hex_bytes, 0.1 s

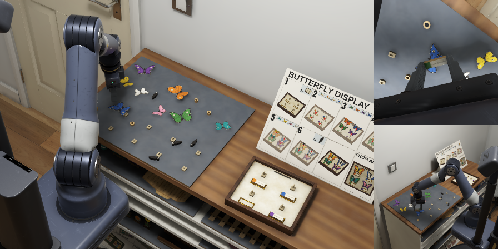R -223 1363 1458, 0 100 2, -22 -2 97, 43. Base. Camera 1443, 2 72 69, 100 -3 0

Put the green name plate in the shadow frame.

7417157ED7EA7E793DA7F800800800
